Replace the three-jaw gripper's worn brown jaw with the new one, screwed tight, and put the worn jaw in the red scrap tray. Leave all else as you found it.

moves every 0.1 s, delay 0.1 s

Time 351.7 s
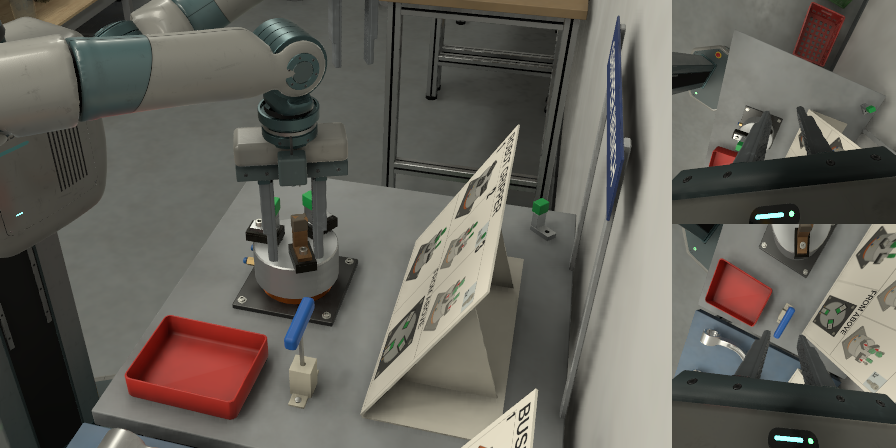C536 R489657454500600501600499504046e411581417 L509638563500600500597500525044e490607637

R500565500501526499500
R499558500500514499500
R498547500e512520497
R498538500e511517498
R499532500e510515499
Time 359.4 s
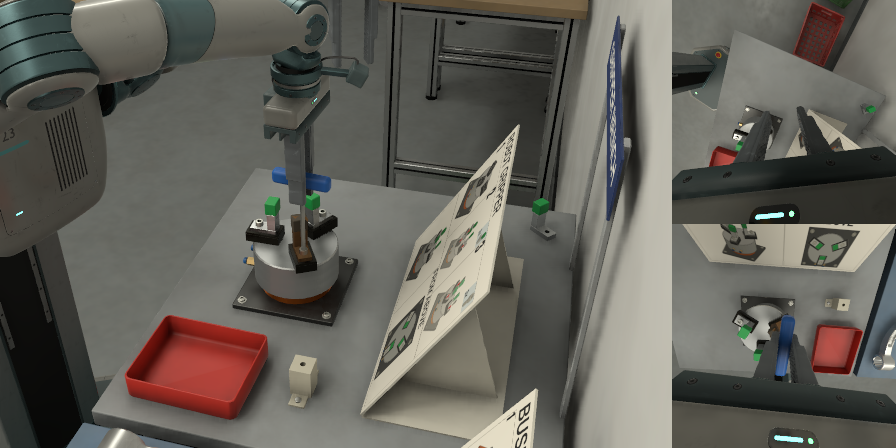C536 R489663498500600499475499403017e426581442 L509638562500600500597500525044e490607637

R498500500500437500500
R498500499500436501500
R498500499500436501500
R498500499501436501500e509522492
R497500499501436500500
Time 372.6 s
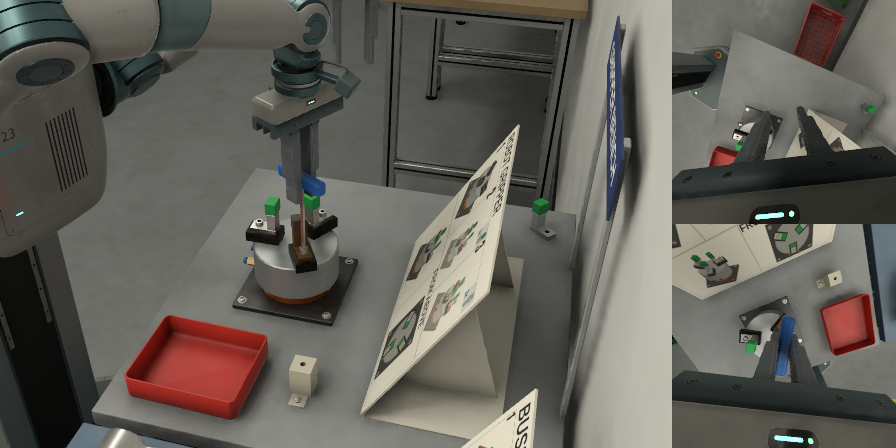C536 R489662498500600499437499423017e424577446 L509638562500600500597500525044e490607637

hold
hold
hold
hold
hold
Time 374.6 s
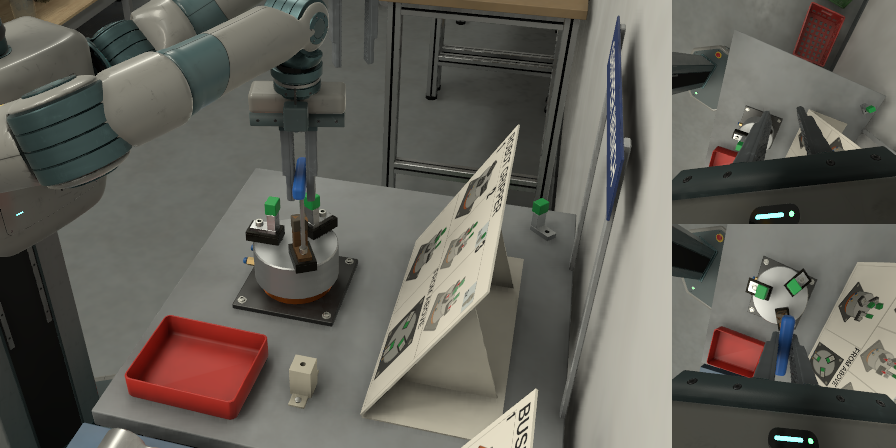C536 R489662498500600500600500506017e433599433 L509638562500600500597500525044e490607637

R499500500500434500500
R499500500500434500500
R499500500500433500500e506516501
R498500500500433499500
R498500500500434499500
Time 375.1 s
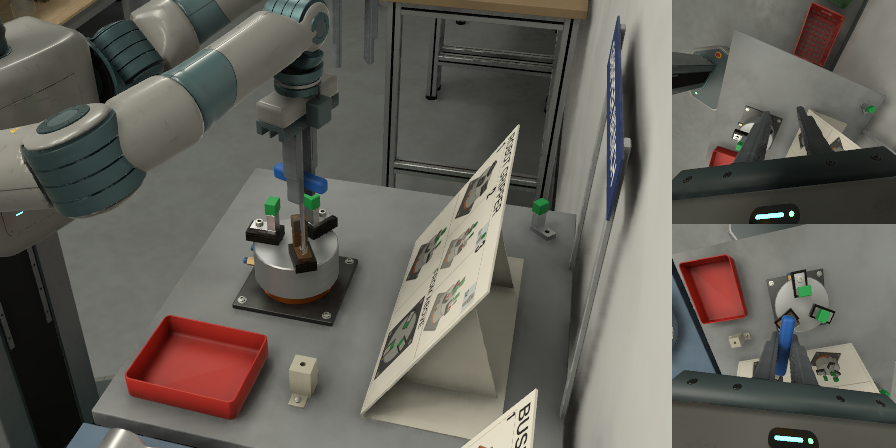C536 R489662498500600501547500588017e436607432 L509638562500600500597500525044e490607637

R498500500500434499500
R499500500500437500500
R499500500500456500500
R499500500500478500500
hold
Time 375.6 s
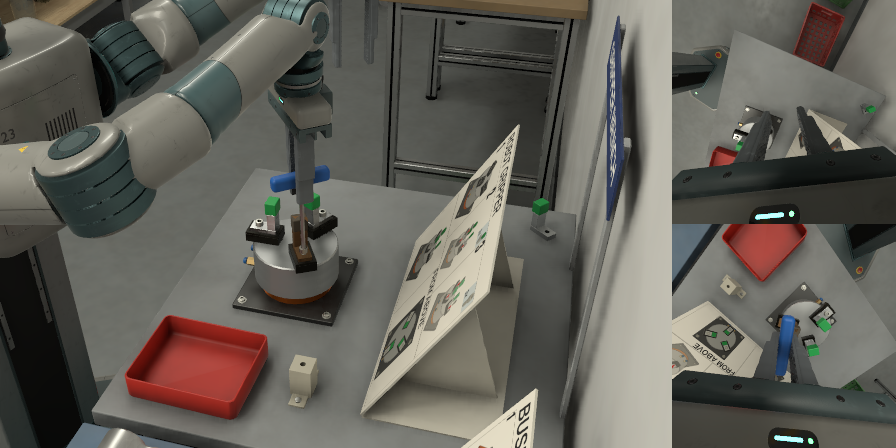C536 R489662498500600501456499590017e437612432 L509638562500600500597500525044e490607637

R498500500
hold
R498499500500501500500
R498495500500508500500
R498491500500519500500
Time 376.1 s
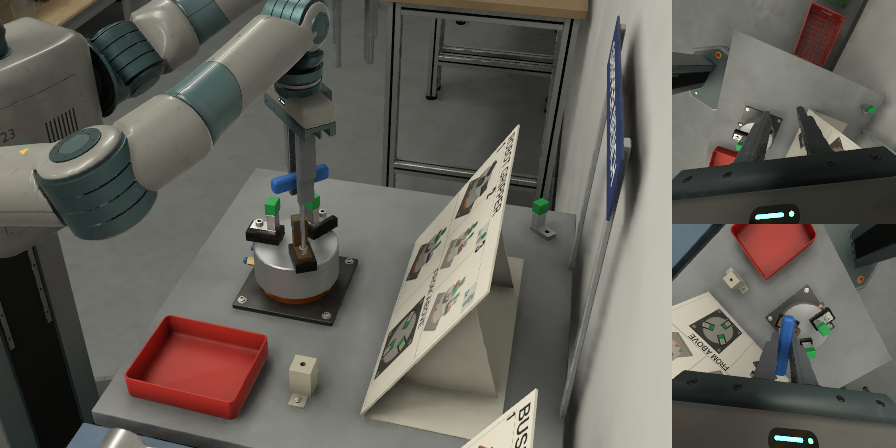C536 R489662498500600501451499587017e437613432 L509638562500600500597500525044e490607637

R498491500500537500500
R498494500500553500500e496484503
R499498500500564500500
R499498499500567500500
R499499499500568500500
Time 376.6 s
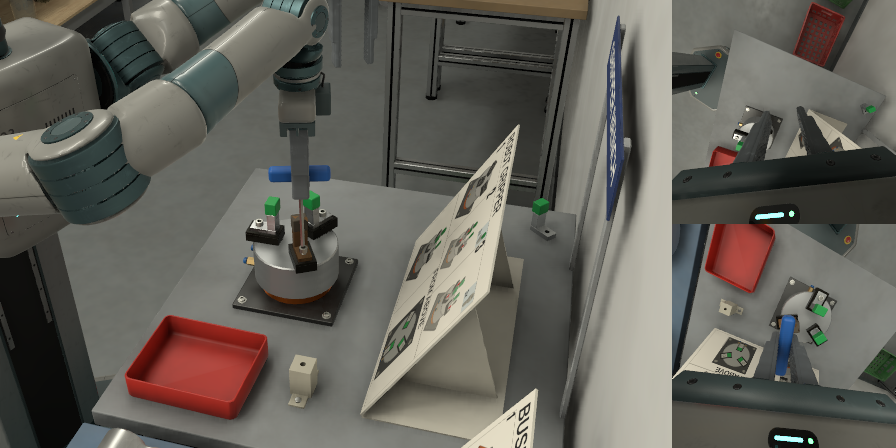C536 R489660498500600500508500600017e436607432 L509638562500600500597500525044e490607637

R499498499500568500500
R498499499501568500500
R498498500501568500500e495483504
R498499500501568500500
R498498500500568500500
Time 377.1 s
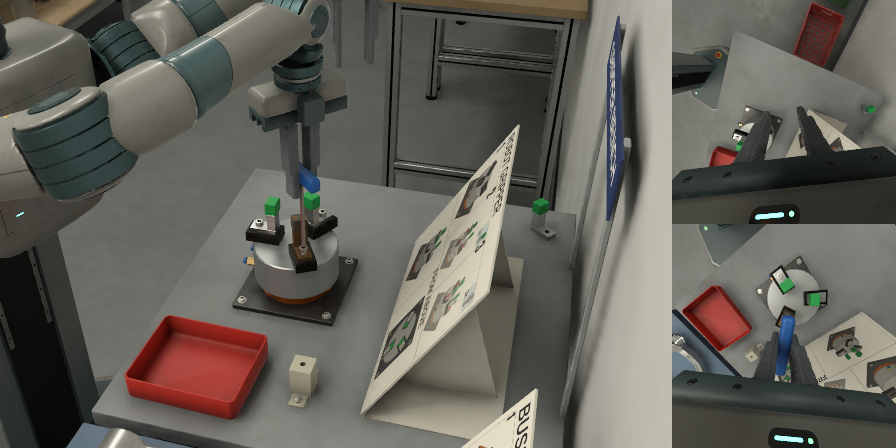C536 R489660498500600500590500544017e433601433 L509638562500600500597500525044e490607637

R498499500500568500500
R498498499500568500500e493480508
R498499499501568500500
R498498500501568500500
R498498500501568500500
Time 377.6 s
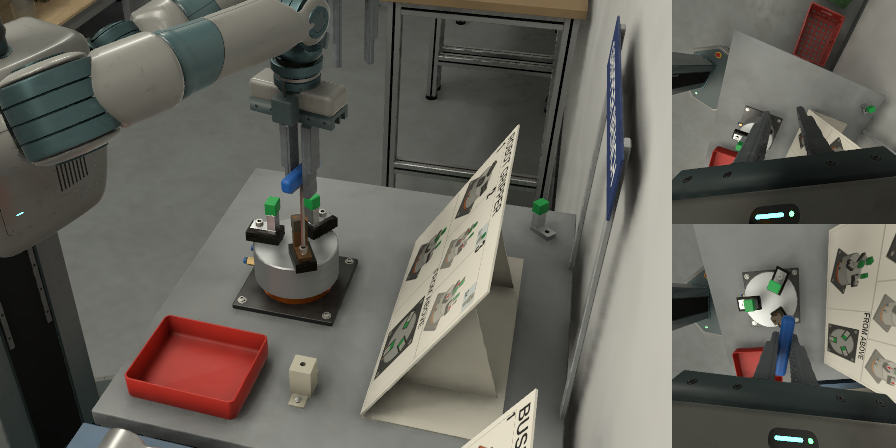C536 R489660498500600500583500444017e430592435 L509638562500600500597500525044e490607637

R499498500500568500500e493479514
R499499500500568500500
R499499500500568500500
R498499500500568500500e491478519
R498498499500568501500
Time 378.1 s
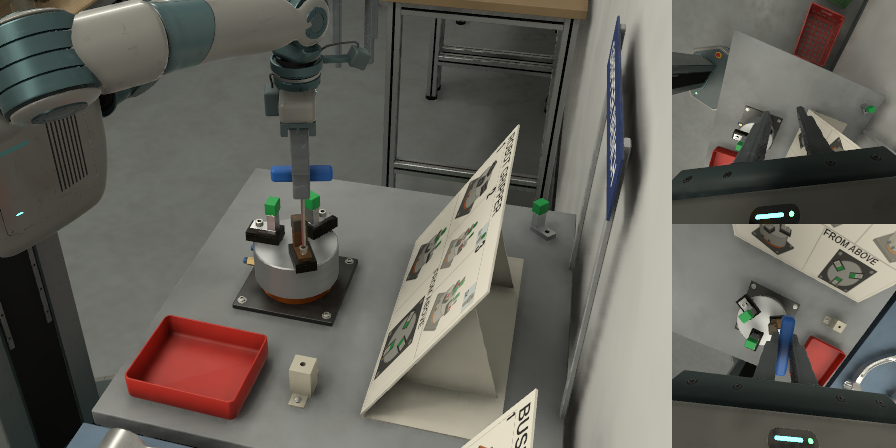C536 R489660498500600501493501400017e426582440 L509638563500600500597500525044e490607637

R498498499500568501500
R499498500500568500500
R499499500500568500500
R498499500500566500500
R498499500500553500500
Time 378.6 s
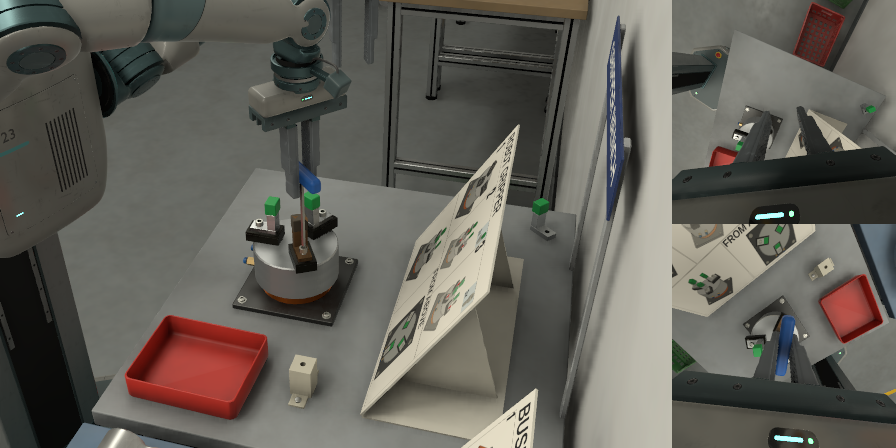C536 R489660498500600501410500456017e421572449 L509638562500600500597500525044e490607637

R498500500500537500500
R499500499500520500500
R499500499500509500500
hold
hold
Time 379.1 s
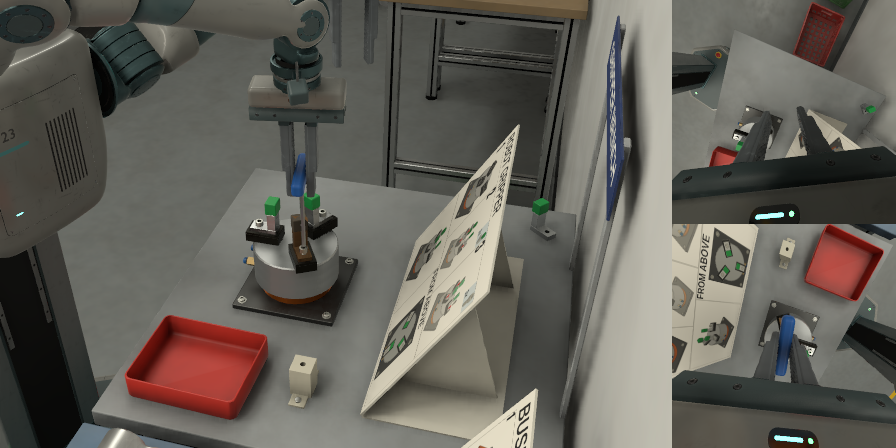C536 R489660498500600501400500509017e418568455 L509638562500600500597500525044e490607637

hold
R498500500
R498502500
R498503500
R498504500
R498503500500488500500e505504498
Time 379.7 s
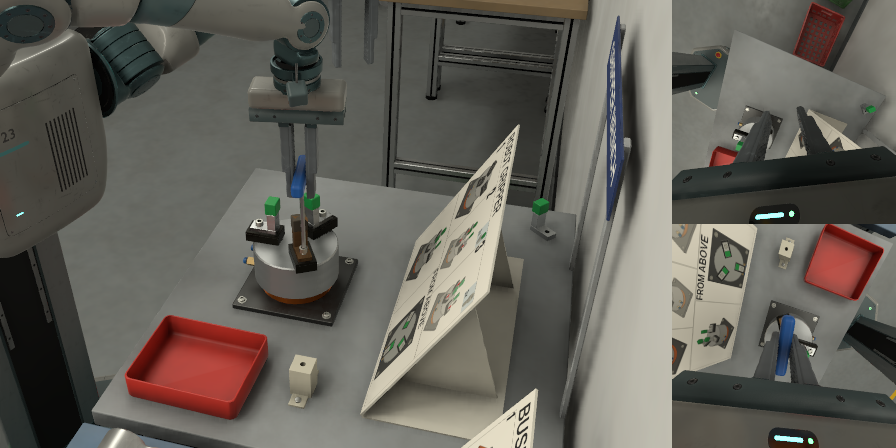C536 R489661498500600500400500509017e419568455 L509638562500600500597500525044e490607637

R498502500500466500500
R498500500500447500500
R498500499501437500500
R498500499501434500500
R498500499501434500500
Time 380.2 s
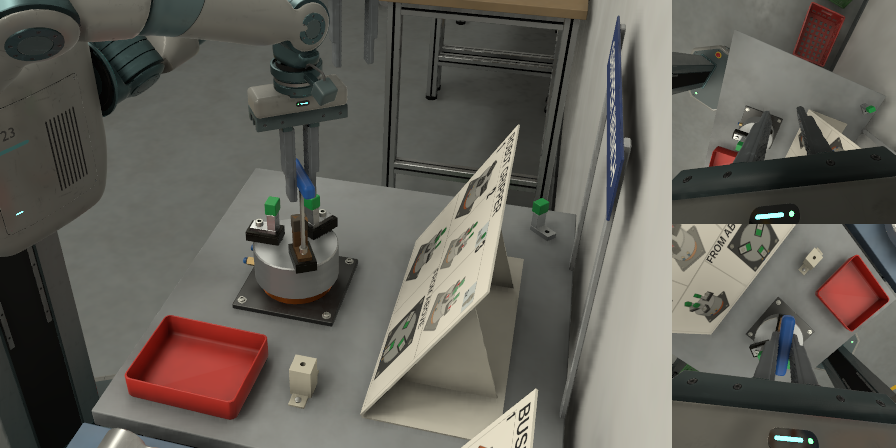C536 R489662498500600499409500458017e421572450 L509638563500600500597500525044e490607637

R498500499501434500500
R499500499501434500500e512526482
R499500499501433500500
R499500499501433500500
R498500500501433499500
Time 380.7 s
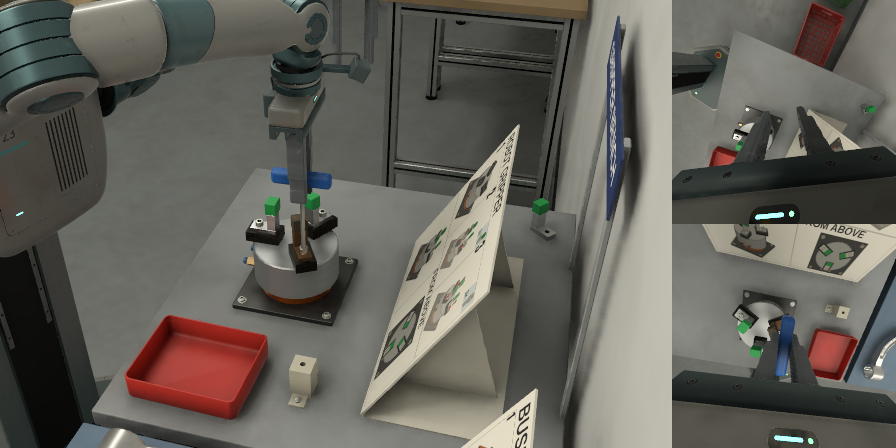C536 R489662498500600500489500401017e426582441 L509638563500600500597500525044e490607637

R498500499501434499500
R499500500500434499500e510523491
R499500500500434500500
R499500500500433500500
R499500500500433500500
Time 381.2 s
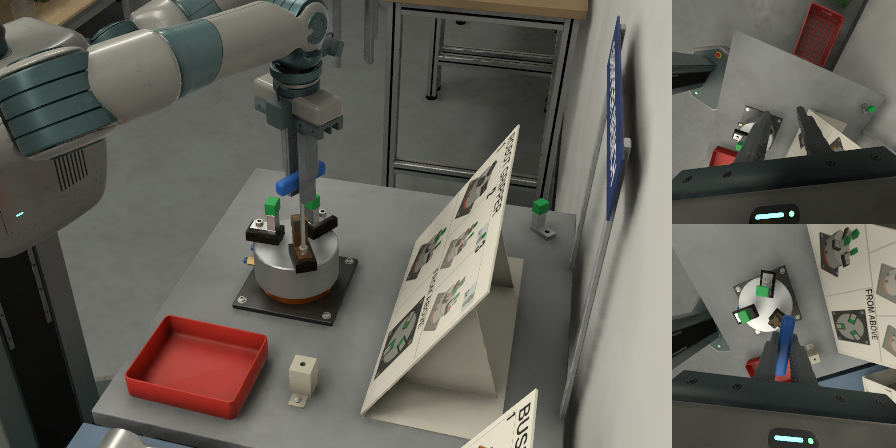C536 R489662498500600500579500438017e430592435 L509638562500600500597500525044e490607637

R499500499501433500500e509520496
R498500499501434500500
R498500500500434499500
R498500500500434499500
R499500500500433500500
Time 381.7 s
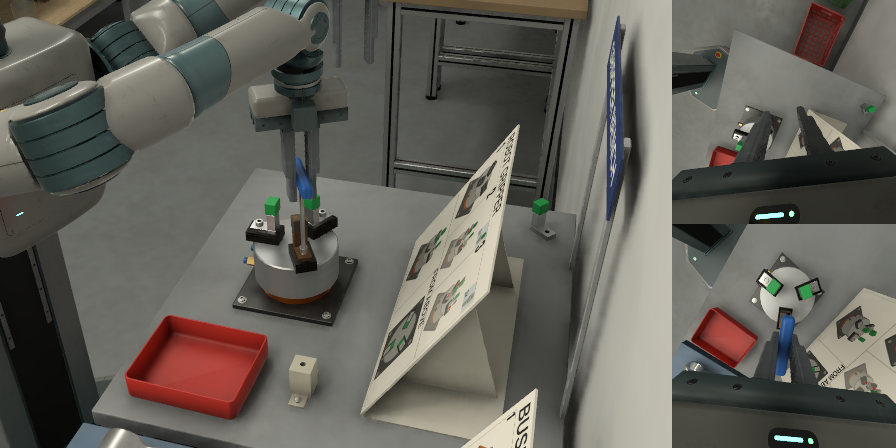C536 R489662498500600501594500535017e433600433 L509638562500600500597500525044e490607637

R499500500500433500500
R499500500500433500500
R498500500500434499500e505514500
R498500500500434499500
R498500500500433499500
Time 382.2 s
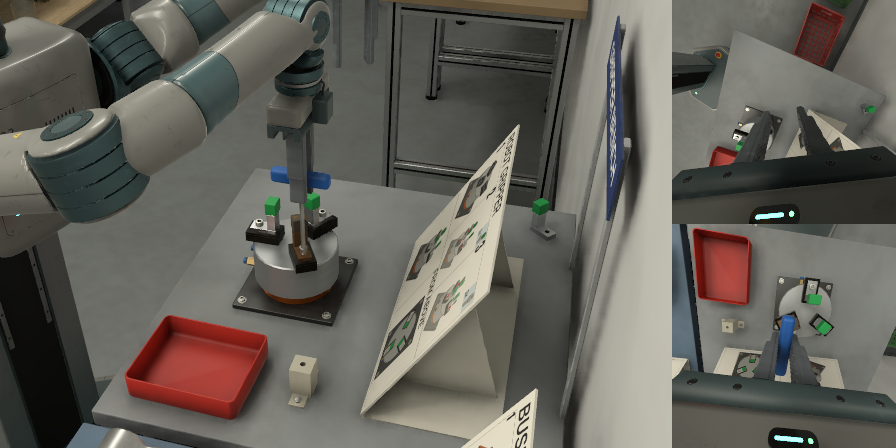C536 R489662498500600500519500598017e436608432 L509638562500600500597500525044e490607637

R498500500500445500500
R499500500500467500500
hold
hold
hold
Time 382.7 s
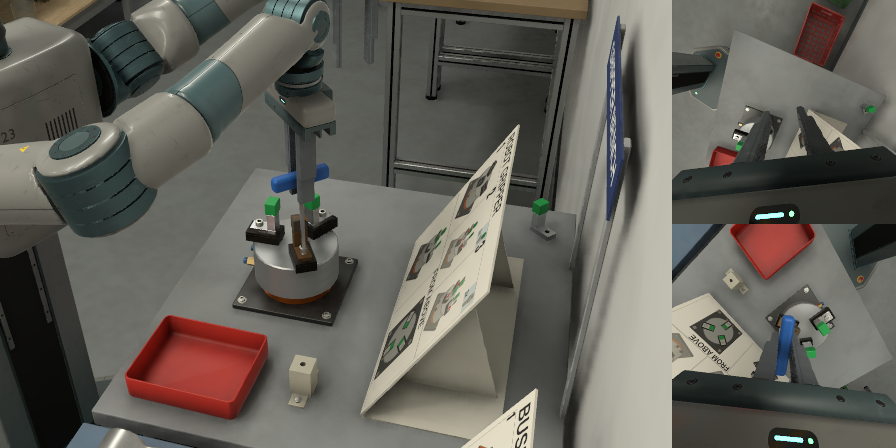C536 R489662498500600501451499587017e437612432 L509638562500600500597500525044e490607637

hold
R498499500500503500500
R498497500500507500500
R498494500500510499500
R498492500500512500500
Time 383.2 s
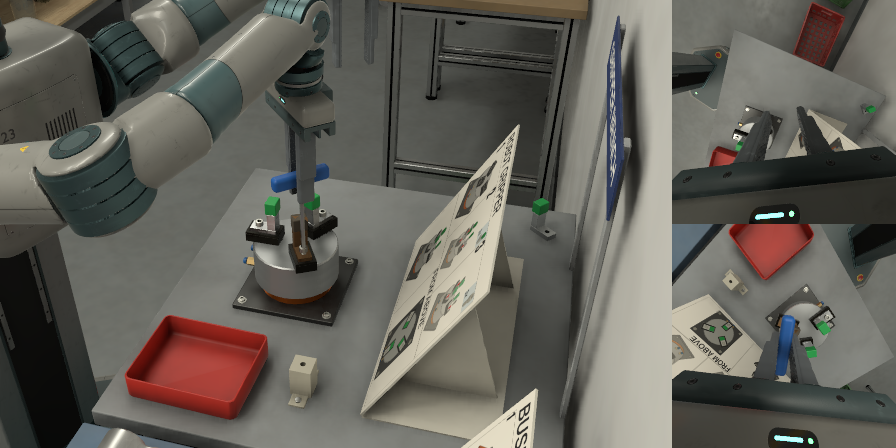C536 R489662498500600501455499589017e437612432 L509638562500600500597500525044e490607637

R498492500500524500500
R499495500500543500500
R499498500500559500500
R498499499500566500500e496485502
R498498499500567500500
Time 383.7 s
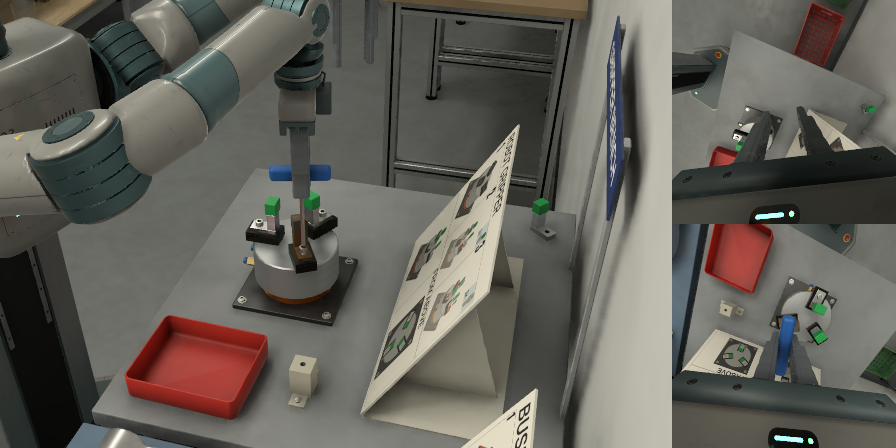C536 R489660498500600500510500599017e436608433 L509638562500600500597500525044e490607637

R498498499500568500500
R499498500501568500500
R499499500501568500500e495484504
R499499499501568500500
R498499500500568500500
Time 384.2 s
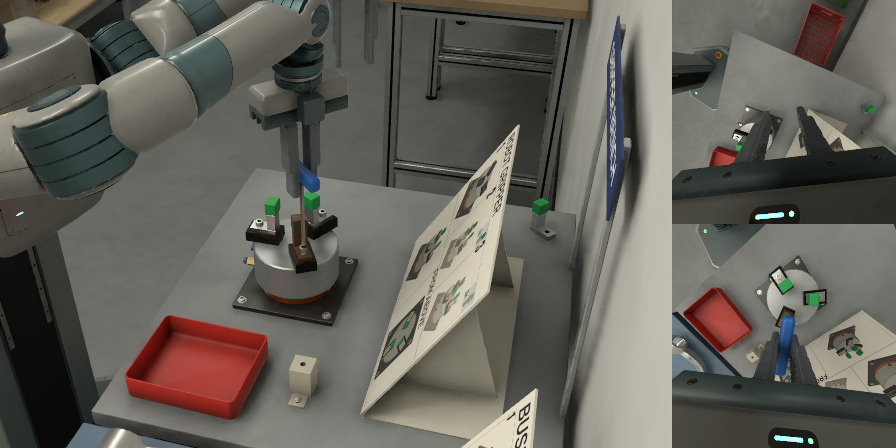C536 R489660498500600501591500542017e434601433 L509638562500600500597500525044e490607637

R498498500500568500500
R498498500500568500500e493480508
R498499499500568500500
R498499499500568500500
R498499499500568500500
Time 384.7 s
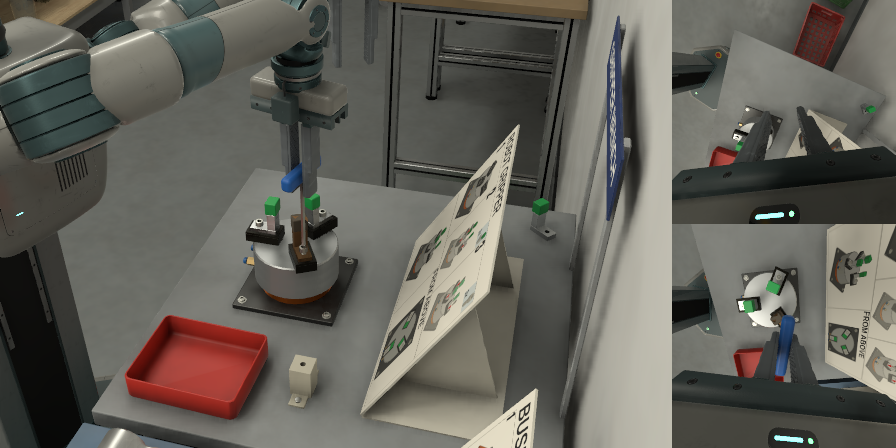C536 R489660498500600500582500442017e430592435 L509638563500600500597500525044e490607637

R498498500500568500500
R498498500500568500500e491478514
R498498500500568500500
R498498500500568500500
R498498500500568500500
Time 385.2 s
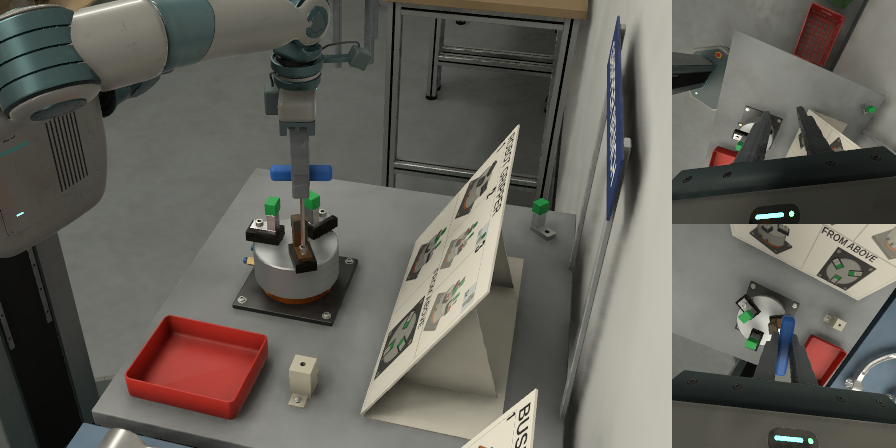C536 R489660498500600500491500400017e426582440 L509638562500600500597500525044e490607637

R498499499500568500500
R498499499500568500500e491478523
R499499500500568500500
R499498500500568500500
R499499500500558500500
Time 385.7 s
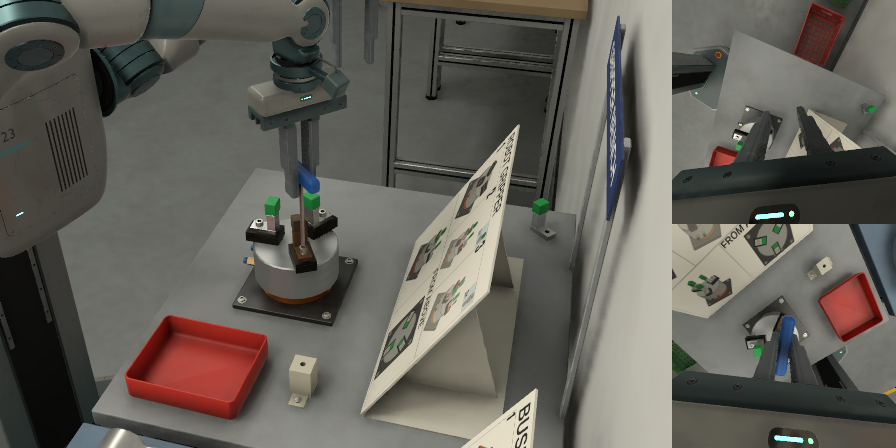C536 R489660498500600501409500458017e421572449 L509638562500600500597500525044e490607637

R499502500500542500500
R498504500500526500500
R498505500500514500500
R498504499500499500500
R498503500500474500500
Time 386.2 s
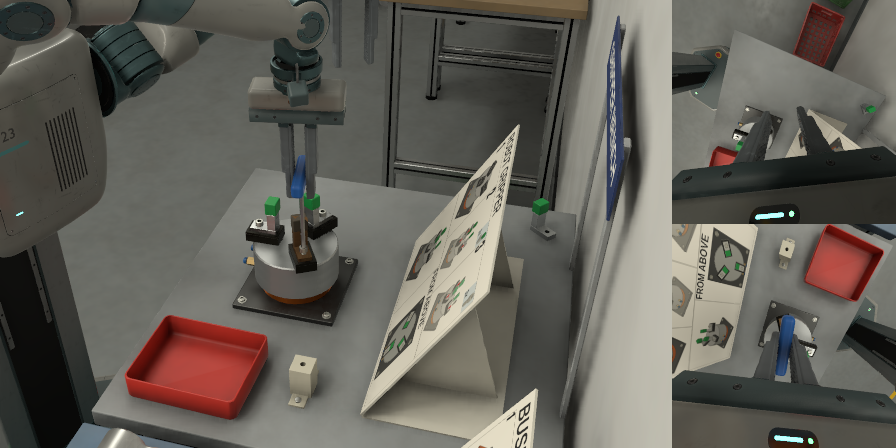C536 R489661498500600500400500509017e418567456 L509638562500600500597500525044e490607637

R498501500500452500500
R498500499501439500500
R499500499501434500500
R499500499501433500500e512524476
R499500499501433500500
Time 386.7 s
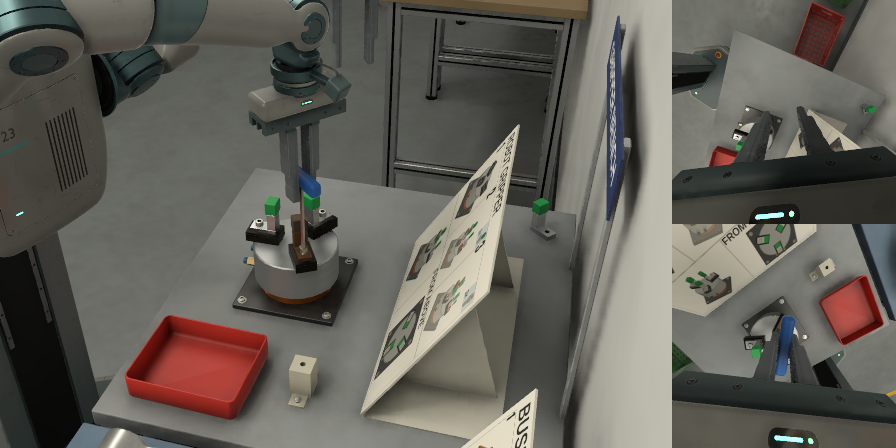C536 R489662498500600500422500437017e422574448 L509638562500600500597500525044e490607637

R499500499501433500500
R499500499501433500500
R499500499501433499500
R498500499501433499500
R499500499501433499500e510523488
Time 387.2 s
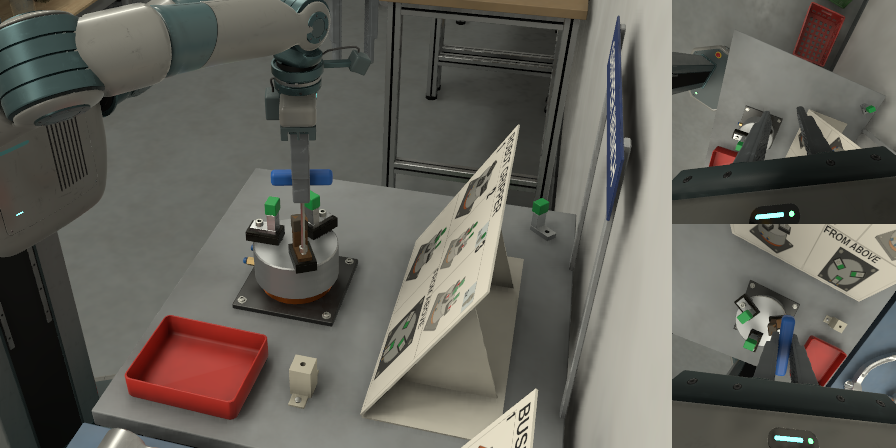C536 R489662498500600500513500401017e427584440 L509638562500600500597500525044e490607637

R499500500500433500500
R499500500500434500500
R499500500500434500500
R499500500501433500500
R499500499501433500500
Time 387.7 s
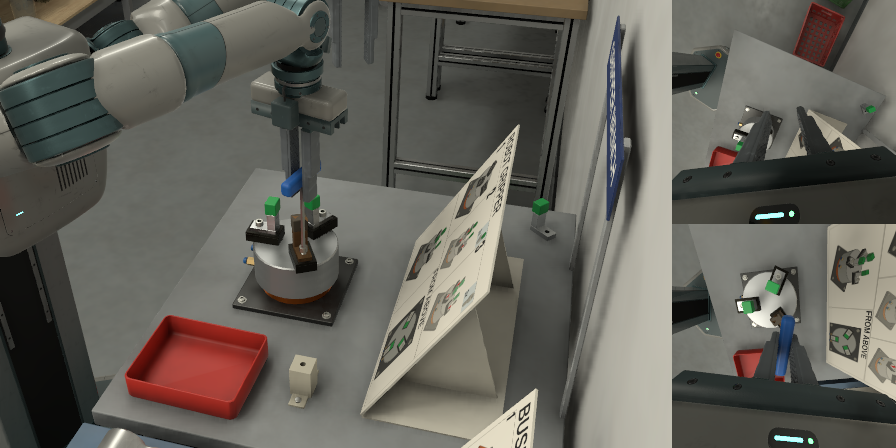C536 R489662498500600500591500459017e431593435 L509638563500600500597500525044e490607637

R498500500501433499500e507520495
R498500500501434499500
R498500500500433499500
R499500500500433500500
R499500500500433500500
